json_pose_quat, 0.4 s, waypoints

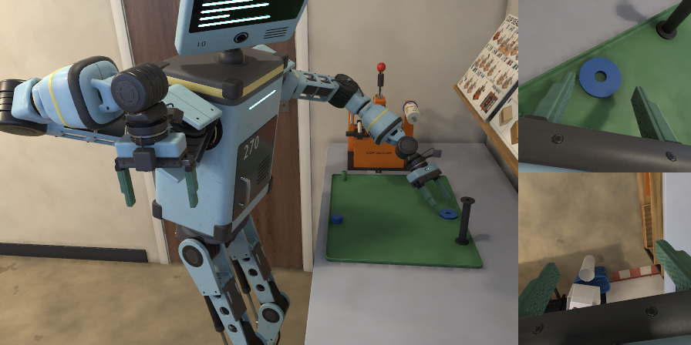R 126 -498 1234, 0 1 -100, 97 26 1, 110. L 562 398 833, 63 -38 -68, -51 -86 1, 66. Base. Camera 617 -1095 1627, -40 81 -43, 91 41 -7
{"right": {"position": [0.126, -0.498, 1.234], "rotation": [0.001, -0.609, -0.793, -0.004], "gripper": 0.110}, "left": {"position": [0.562, 0.398, 0.833], "rotation": [0.112, 0.884, -0.241, 0.386], "gripper": 0.066}, "base": [0.000, 0.000, 0.000]}

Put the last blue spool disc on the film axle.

{"right": {"rotation": [0.000, -0.610, -0.793, -0.004]}, "left": {"position": [0.593, 0.384, 0.801], "rotation": [0.111, 0.882, -0.242, 0.390]}}
